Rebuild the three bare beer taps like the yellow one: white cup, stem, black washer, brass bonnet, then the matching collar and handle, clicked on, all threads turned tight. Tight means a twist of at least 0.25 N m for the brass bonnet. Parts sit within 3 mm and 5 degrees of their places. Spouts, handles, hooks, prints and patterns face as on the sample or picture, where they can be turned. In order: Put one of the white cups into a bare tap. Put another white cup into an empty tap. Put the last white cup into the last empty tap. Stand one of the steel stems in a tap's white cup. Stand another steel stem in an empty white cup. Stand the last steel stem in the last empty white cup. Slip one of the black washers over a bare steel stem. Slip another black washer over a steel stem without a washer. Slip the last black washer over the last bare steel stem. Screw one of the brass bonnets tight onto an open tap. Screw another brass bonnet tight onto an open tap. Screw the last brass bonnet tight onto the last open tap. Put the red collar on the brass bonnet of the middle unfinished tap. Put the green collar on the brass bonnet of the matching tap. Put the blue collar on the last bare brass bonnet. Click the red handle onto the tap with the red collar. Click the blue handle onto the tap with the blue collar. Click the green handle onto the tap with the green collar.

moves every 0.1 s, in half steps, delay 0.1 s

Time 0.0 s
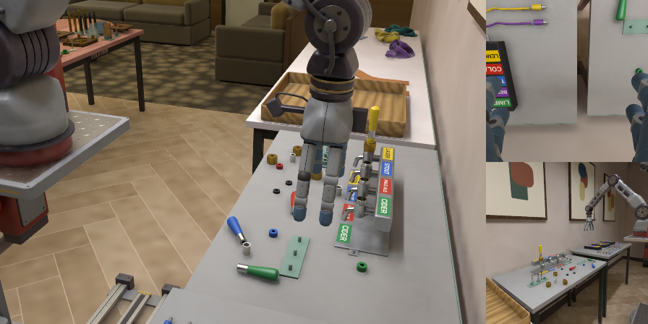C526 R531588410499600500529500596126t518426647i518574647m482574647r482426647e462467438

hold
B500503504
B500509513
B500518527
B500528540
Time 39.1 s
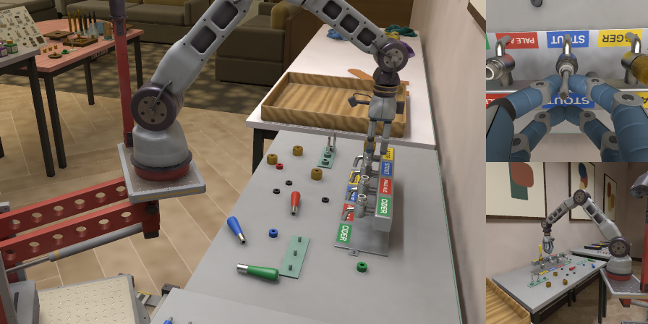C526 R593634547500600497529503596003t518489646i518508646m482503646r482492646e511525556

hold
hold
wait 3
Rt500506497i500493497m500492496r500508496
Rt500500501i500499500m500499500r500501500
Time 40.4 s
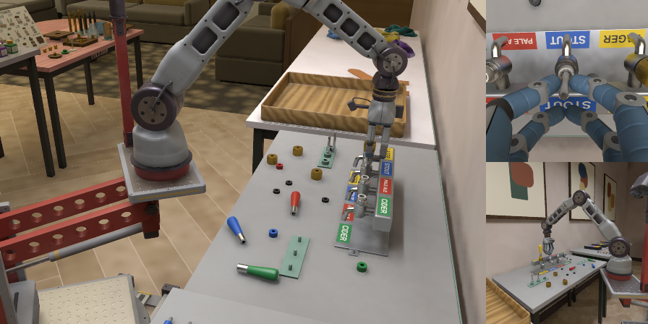C526 R593635547500600497529503596008t518487646i518510646m482505646r482490646e511525556

Rt500489500i500512500m500517500r500488500
Rt500490500i500511500m500516500r500488500
Rt500494501i500508501r500492501
Rt500499501
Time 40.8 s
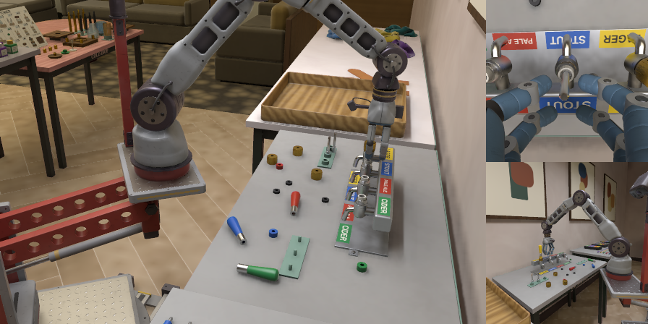C526 R593635547500600497529503596031t518475646i518522646m482521646r482478646e511525556

R494486502t500501500
R485462506
R467438515
R445424527501498502500
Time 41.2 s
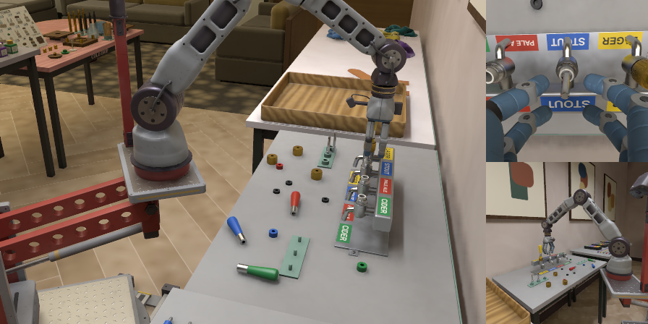C526 R590630548500600497529503596034t518475647i518525647m482525646r482475647e506521557

R426422541501494502500
R415428552500490500500
R411436562500490500500
R411444570501490502500
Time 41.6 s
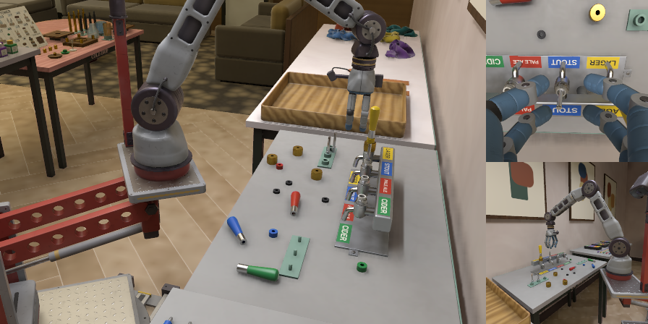C526 R574614558500600497524503597034t518475647i518525647m482525646r482475647e485510562

R414454581501488502500
R419460590502488501500
R427472599502488501500
R436482609502488501500
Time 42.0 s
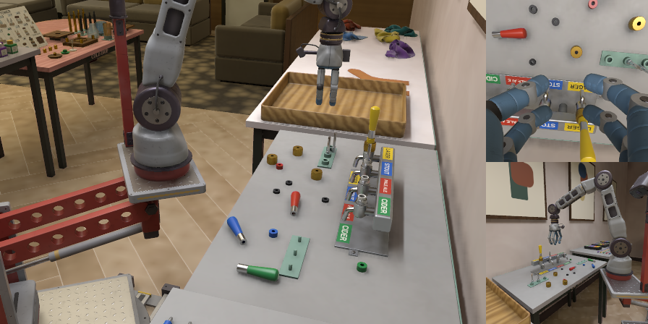C526 R555604576500600498515502599034t518475647i518525647m482525646r482475647e467504566

R455498616502488501500
R474516619502488501500
R501536618502488501500
R527552609502488501500
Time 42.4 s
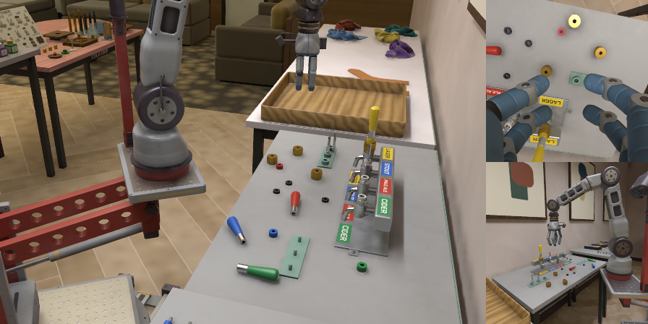C526 R547605601500600498506502600034t518475647i518525647m482525646r482475647e468505572

R553568589502488501500
R573578569502488499500
R584584550502488499500
R591586529502488499500
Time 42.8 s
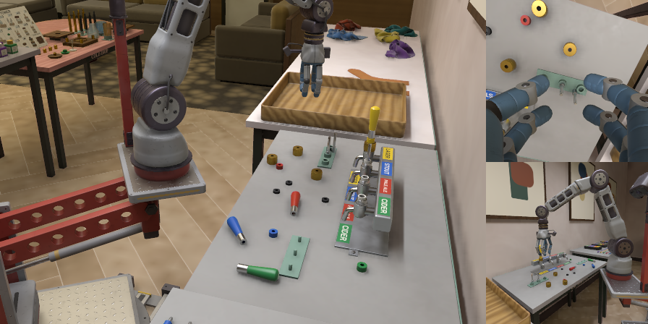C526 R559620619499600498497502600034t518475647i518525647m482525646r482475647e488513584

R593586514502490499500
R592584502501492498500
R578576495
R556562491501498498500
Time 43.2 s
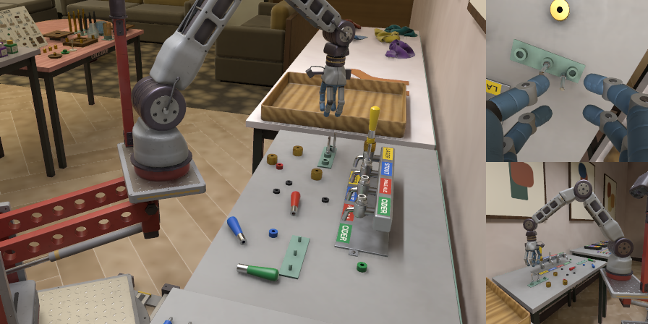C526 R578638622499600499490501599034t518475647i518525647m482525646r482475647e507526590

R531542492
R514518496
hold
hold
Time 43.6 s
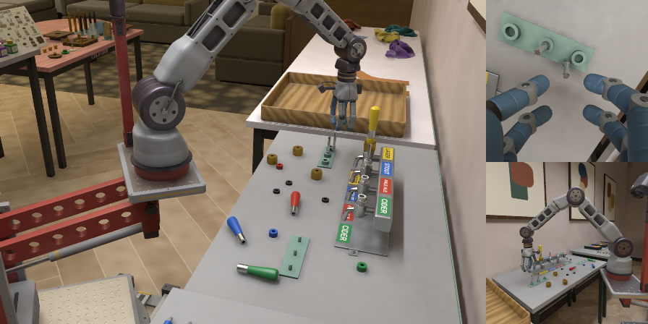C526 R584645621500600500489500599034t518475647i518525647m482525646r482475647e511530590

hold
R500516500t500503500i500496500m500497500r500504500
R500532500t500505500i500495500m500496500r500506500
R500542500i500495500m500496500
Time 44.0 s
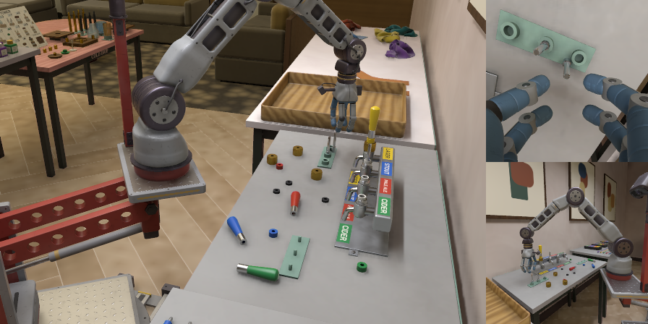C526 R584649621500600500489500599029t518477647i518523647m482523646r482478647e513531591

R500544500t500505500i500495500m500496500r500506500
R500542500t500505500i500495500m500496500r500506500
R500532500t500505500i500495500m500496500r500506500
R500518500t500505500i500495500m500496500r500506500
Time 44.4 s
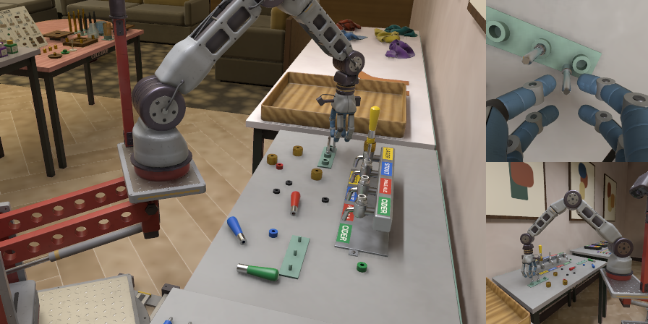C526 R584657621500600500489500599017t518484647i518517647m482519646r482485647e516535592

R500506500t500505500i500495500m500496500r500506500
Rt500505500i500495500m500496500r500506500
Rt500505500i500495500m500496500r500506500
Rt500505500i500494500m500496500r500506500
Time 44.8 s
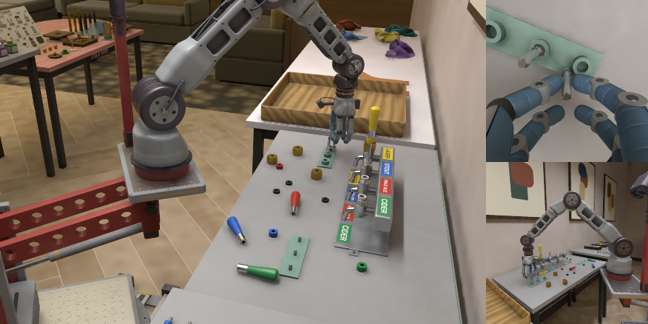C526 R584658621500600500489500599007t518489647i518512647m482514646r482491647e516535592

Rt500500499i500499499m500496500
Rt500499499m500496500
Ri500500499m500495500
Rm500495500
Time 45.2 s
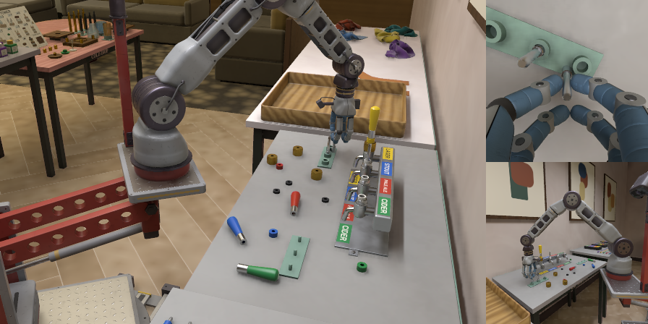C526 R584658621500600500489500599007t518489646i518512647m482510647r482495647e516535592

Rm500495500
Rt500501500i500497499m500497499r500504498
Rt500506498i500491497m500492496r500511495
Rt500510496i500485493m500486492r500517491
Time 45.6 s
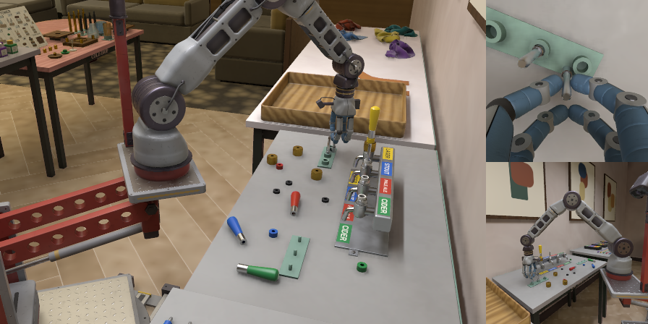C526 R584658621500600500489500599006t518489646i518511646m482508647r482495647e516535592

Rt500511495i500484492m500484491r500519490
Ri500484493m500484492
Ri500485493r500518491
Rt500509497i500488495m500487494r500515493
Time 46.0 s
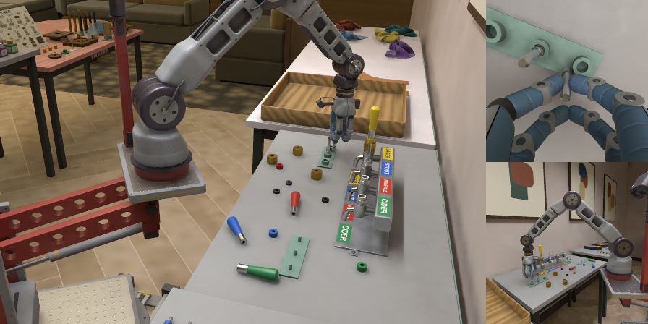C526 R584658621500600500489500599003t518490646i518509646m482507646r482496646e516535592

Rt500504498i500494498m500493497r500509496
R500492500
R499480498t500504498m500493497r500509496
R499460496
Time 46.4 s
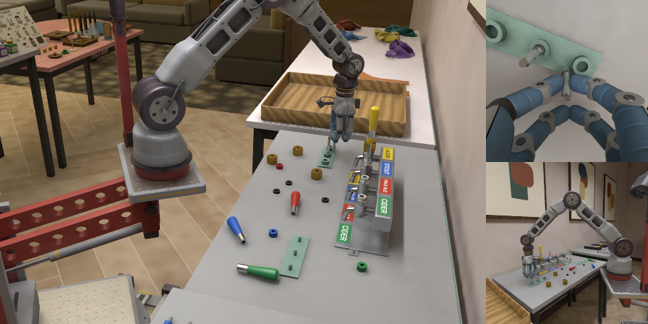C526 R584656621500600500489500599004t518490646i518510646m482508646r482496647e515534592

R500444492
R496422478
R491406459501504502500t500505498i500493497m500491497
R487404435501508502500t500506498i500491497m500490496r500511495
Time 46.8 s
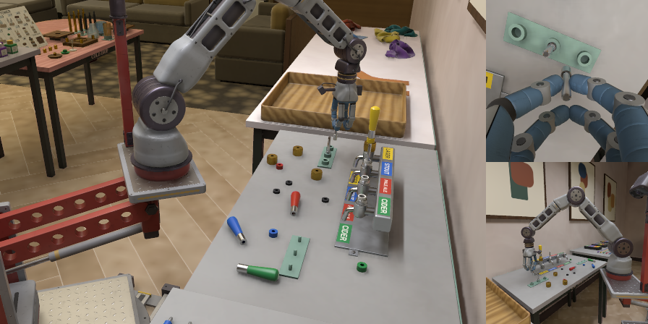C526 R583643617500600500490500599004t518490646i518510646m482508646r482496647e511529589

R483418415500512500500t500507497i500489496m500488495r500513494
R481436399500514500500t500509497i500488495m500487494r500515493
R480452389500514500500t500510496i500486494m500485493r500516492
R483466382498516501500t500511495i500485493m500483492r500517491
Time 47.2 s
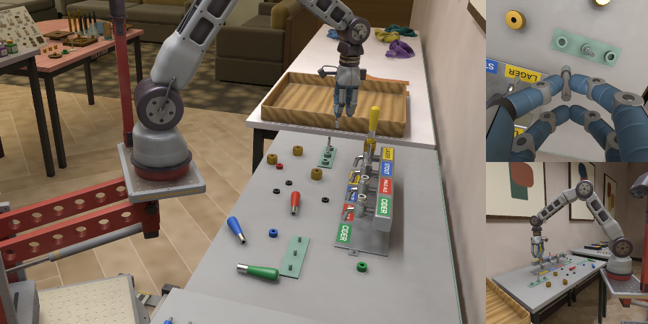C526 R579625595500600501500499600003t518490646i518509646m482508646r482497647e498517575

R483474378498516501500
R485486378499514502500
R487492377498514501500t500508496i500487494m500486493r500515492
R491500376498516501500t500509496i500485493m500484493r500516492
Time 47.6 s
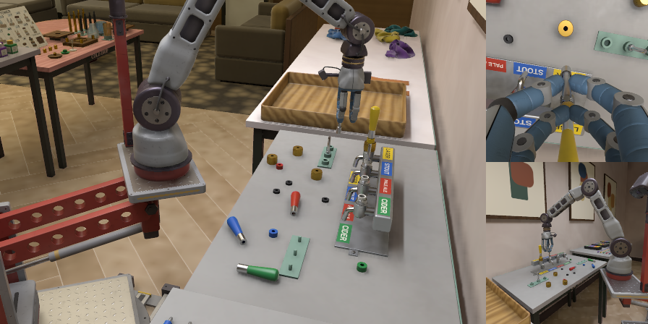C526 R576621568500600500512500599003t518490646i518509646m482508646r482497647e493513564

R493504375500516500500t500510496m500484492r500517491
R502510377500516500500t500509496i500487494m500486493r500515492
R509514379498514501500i500486493m500484492r500516491
R520518385498512501500t500510495i500485493r500517491
